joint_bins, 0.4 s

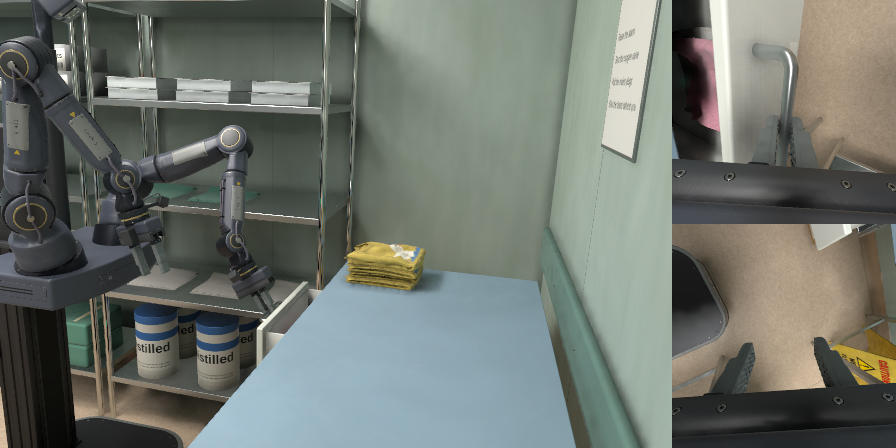R joints -45 17 -30 137 -41 19 -23, 352 -140 971, 31 5 -95, 92 -28 28, 61. L joints 9 65 12 106 -137 36 31, 538 141 777, 53 0 -85, -85 0 -53, 12. Torso joints 562. Base. Camera 1085 -1266 1409, -24 94 -24, 97 26 3

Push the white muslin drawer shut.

128 128 128 128 128 128 128 141 116 134 116 92 161 102 99 1 128 128 128 128
